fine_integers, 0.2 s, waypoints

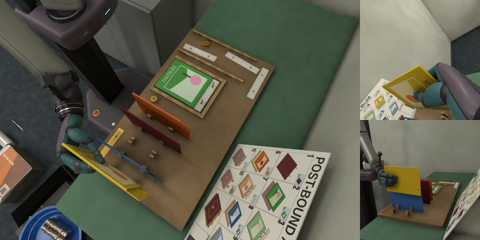R 526 -349 231, 99 -1 -17, -1 -100 0, 1, tips 16 39 124, 21 54 126, 4 54 124, -13 54 121, -27 52 109. Base. Camera 741 -293 702, -21 27 -94, 84 53 -4
52607,-34894,23099,23975,-120,20246,51,1555,3875,12439,2144,5412,12553,437,5440,12447,-1289,5413,12090,-2733,5242,10915,0,0,0

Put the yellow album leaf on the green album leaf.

54523,-32745,28308,24552,-1208,20559,0,1617,5233,11983,2036,4682,12290,427,5161,12392,-1259,5304,12106,-2706,5188,10900,1,11,2
